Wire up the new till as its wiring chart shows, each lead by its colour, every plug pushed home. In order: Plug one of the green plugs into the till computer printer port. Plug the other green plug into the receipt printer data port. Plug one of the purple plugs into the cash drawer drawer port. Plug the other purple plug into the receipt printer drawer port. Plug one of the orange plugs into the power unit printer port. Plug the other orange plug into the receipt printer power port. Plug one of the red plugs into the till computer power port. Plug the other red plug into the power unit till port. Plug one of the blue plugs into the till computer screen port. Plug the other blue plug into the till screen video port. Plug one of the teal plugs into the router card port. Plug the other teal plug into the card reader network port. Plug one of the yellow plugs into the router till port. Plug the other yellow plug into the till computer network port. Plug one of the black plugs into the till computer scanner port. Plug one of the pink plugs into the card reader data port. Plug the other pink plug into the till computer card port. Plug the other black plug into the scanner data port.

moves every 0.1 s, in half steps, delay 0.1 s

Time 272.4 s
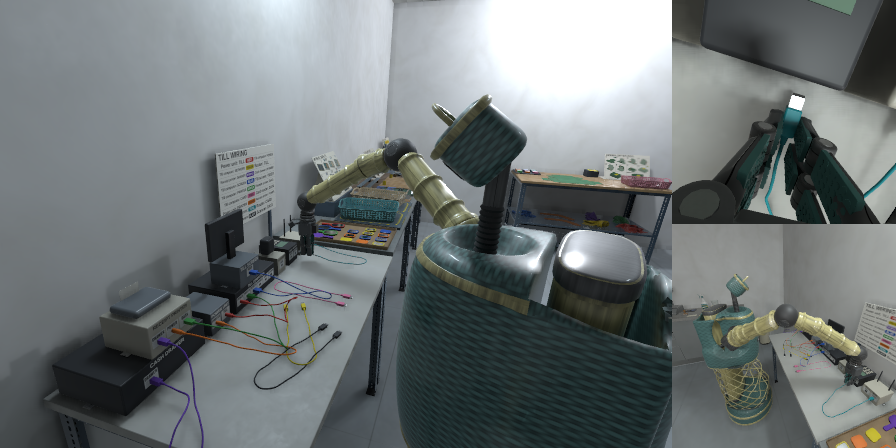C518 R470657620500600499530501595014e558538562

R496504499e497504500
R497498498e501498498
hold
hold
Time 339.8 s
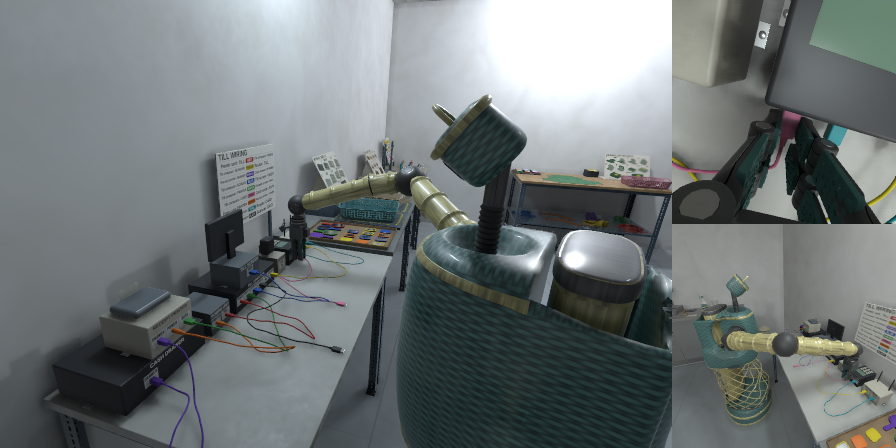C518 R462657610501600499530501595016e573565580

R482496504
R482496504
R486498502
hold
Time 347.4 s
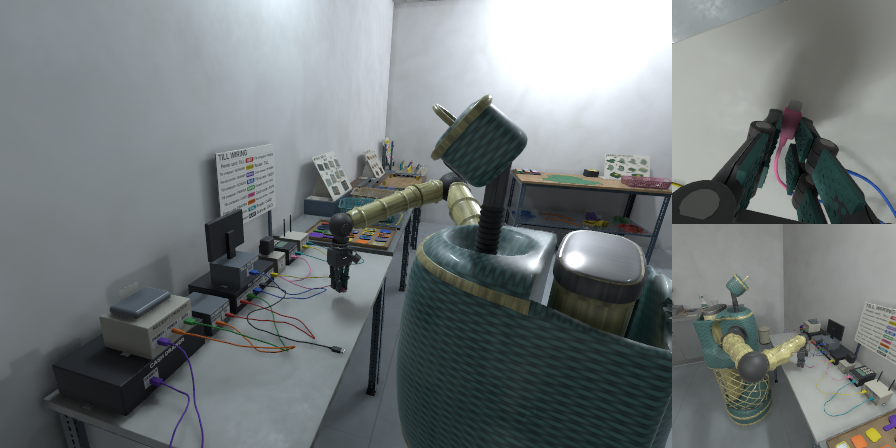C518 R507654541500600500417500444016e616570585

R475468523502572501500e486482495
R468474519503570500500e480482497
R462482514501570498500e465480496
R454486508500572500500e459478494
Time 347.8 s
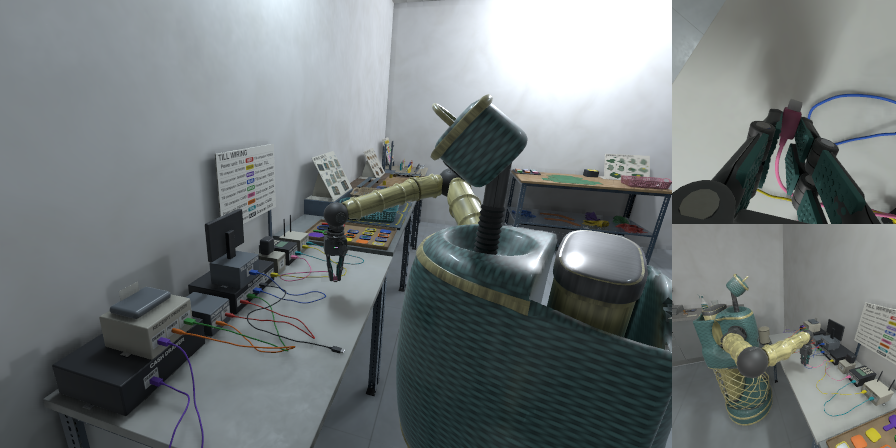C518 R502647547500600500400500495016e614566584

R450490507502572501500e455478493
R450492507502572501500e453478492
R451490505502572501500e452478491
R451490505502572501500e454480491
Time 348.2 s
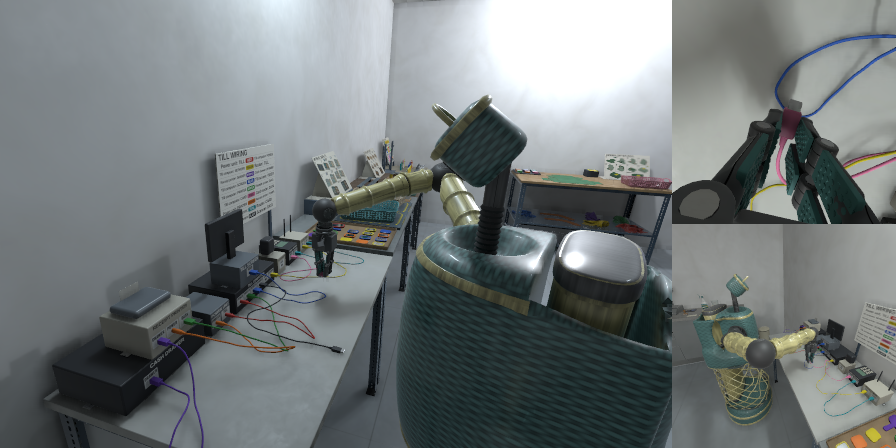C518 R491644549500600500412500547016e604561583

R450490507502570501500
R450492507499570502500
R450490507500572503500e455480486
R450492507502572501500e452482487
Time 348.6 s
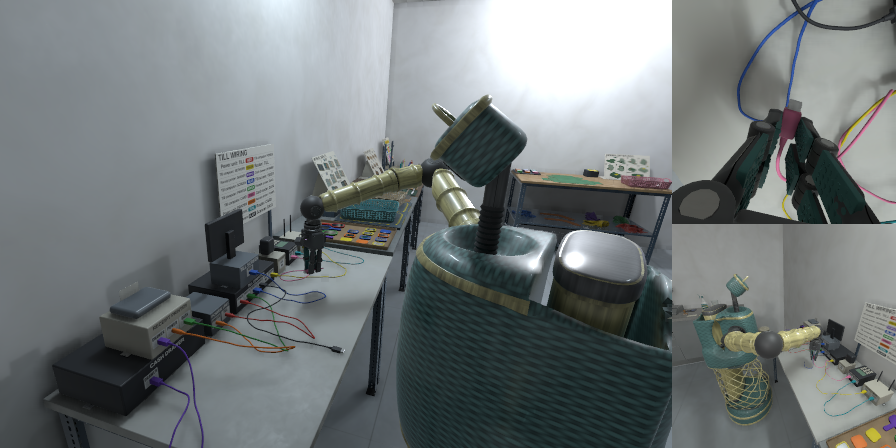C518 R480643550500600500448500586016e593556580

R441498505502572501500e442484484
R430508507502570501500e430486480
R417524507500560500500e419496478
R410536507500548500500e409510478
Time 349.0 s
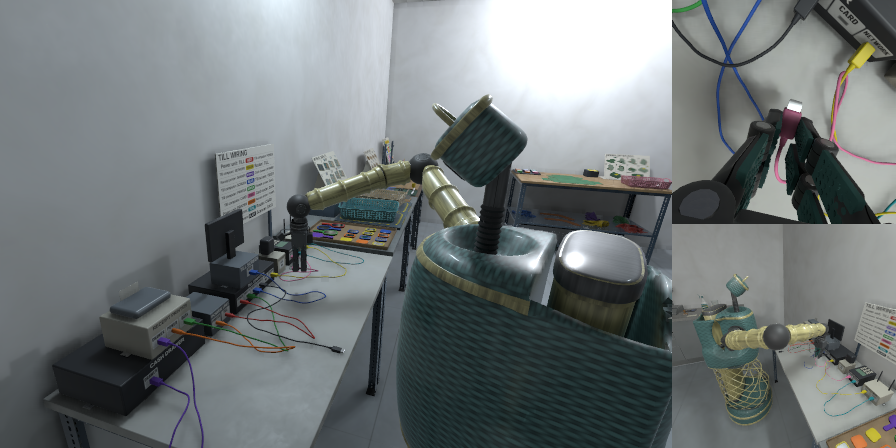C518 R467643552500600500500500600016e580552577

R418550506502534501500e416520482
R434552508502522504500e432524486
R458546506500512503500e458524493
R476536502e472520497
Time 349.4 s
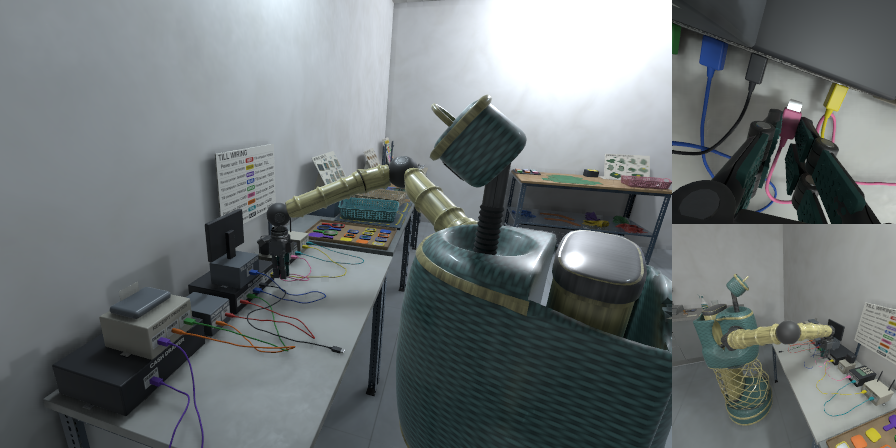C518 R450652553501600500528500596016e562556573

R489520502e487514500
R497506500e497504500
hold
hold
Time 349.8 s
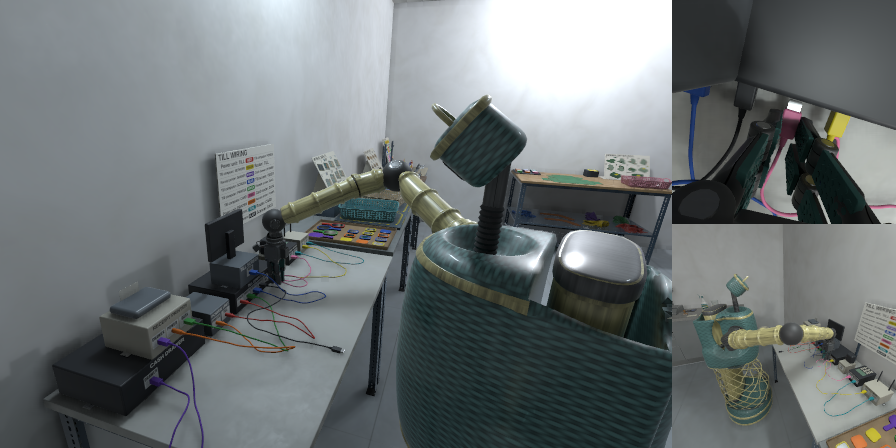C518 R447657554500600500529500596016e559559572

R496498499
R492496501
R490498503
R489498504
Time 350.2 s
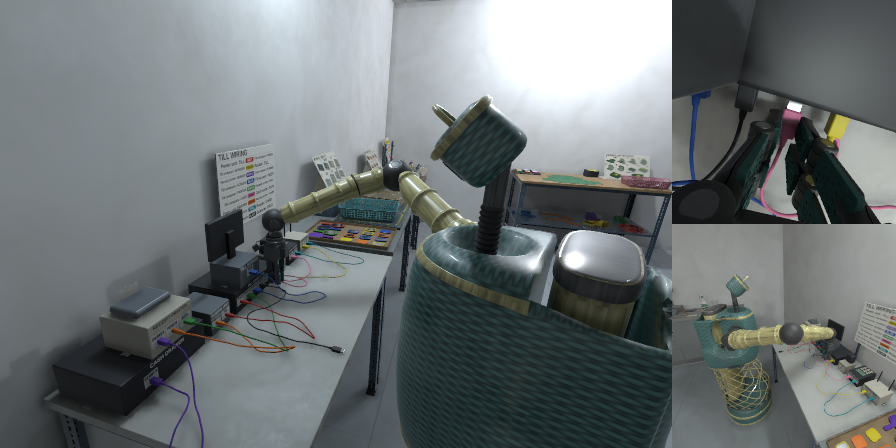C518 R446657554500600500529500596016e558558572

R486500505
R484498505502502501500
R484496505
R484496505
